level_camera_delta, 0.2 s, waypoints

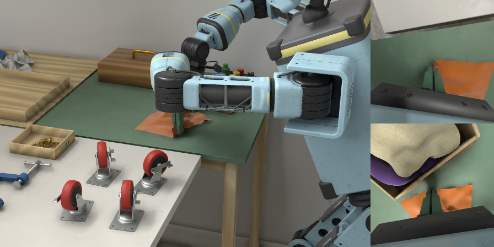R 36 874 1895, 0 100 0, 61 0 -79, 2. L -15 864 1715, 7 100 -6, -79 9 61, 2. Base. Camera 1748, 0 44 90, 100 -1 0

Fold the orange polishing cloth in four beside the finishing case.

R501502500500500500498 L499507500505500506498 B500500500
